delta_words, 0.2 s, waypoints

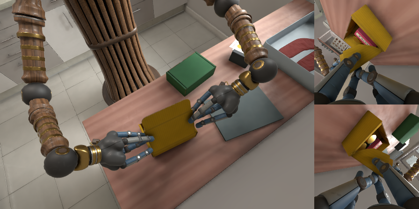R -105 636 157, 70 64 32, 58 -77 26, 0, tips 0 28 160, 31 4 189, -2 38 191, -32 4 190. L 122 637 260, -70 64 -32, 58 77 28, 0, tips 0 -27 161, 32 -4 190, -1 -35 190, -24 -3 188. Base. Camera 1575, -7 89 46, 100 8 0

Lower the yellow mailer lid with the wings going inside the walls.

R right 1 down 1 away 1 tipaway 0t500501499i503504501m502491498r500500500 L right 0 tipaway 0t500498498i501498500m500503499r492500501 B500500500
